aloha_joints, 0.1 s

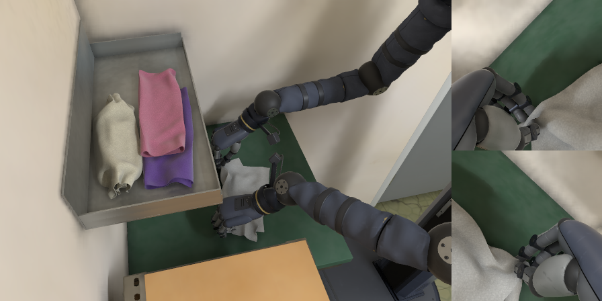R joints 3 18 -2 88 18 -45 0, 548 -313 29, 14 0 -99, 99 2 14, 0, tips 21 49 121, 25 60 127, 5 48 123, -12 48 122, -28 50 109. L joints 50 -4 -89 53 9 -45 72, 587 -117 30, 13 -4 -99, -95 29 -14, 8, tips 15 -36 124, 21 -59 125, 4 -60 125, -12 -60 121, -28 -62 109. Torso joints 917. Camera 713 286 818, -18 -62 -76, -96 28 -1
[0.873, -0.063, -1.554, 0.925, 0.161, -0.784, 1.248, 0.09, 0.015, -0.036, 0.124, 0.021, -0.059, 0.125, 0.004, -0.060, 0.125, -0.012, -0.060, 0.121, -0.028, -0.062, 0.109, 0.055, 0.315, -0.027, 1.528, 0.317, -0.791, -0.006, 0.00, 0.021, 0.049, 0.121, 0.025, 0.060, 0.127, 0.005, 0.048, 0.123, -0.012, 0.048, 0.122, -0.028, 0.050, 0.109, 0.917]

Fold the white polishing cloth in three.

[0.874, -0.061, -1.552, 0.934, 0.162, -0.790, 1.247, 0.27, 0.015, -0.023, 0.125, 0.021, -0.068, 0.126, 0.004, -0.069, 0.126, -0.012, -0.069, 0.121, -0.028, -0.071, 0.109, 0.055, 0.315, -0.026, 1.528, 0.317, -0.791, -0.006, 0.00, 0.020, 0.073, 0.108, 0.019, 0.035, 0.117, 0.005, 0.045, 0.121, -0.012, 0.048, 0.122, -0.028, 0.050, 0.109, 0.917]
